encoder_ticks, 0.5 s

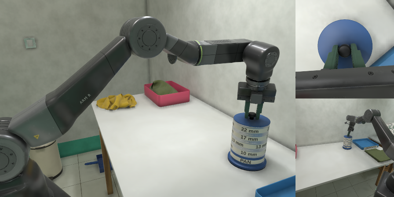R joints 28 65 27 10 79 -48, 725 -376 190, 22 8 -97, 33 -94 -1, 24. Torso joints 475. Base. Camera -54 -565 520, 71 62 -33, 64 -76 -5
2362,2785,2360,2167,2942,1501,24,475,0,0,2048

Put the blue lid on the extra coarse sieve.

2362,2780,2371,2167,2930,1499,51,475,0,0,2048
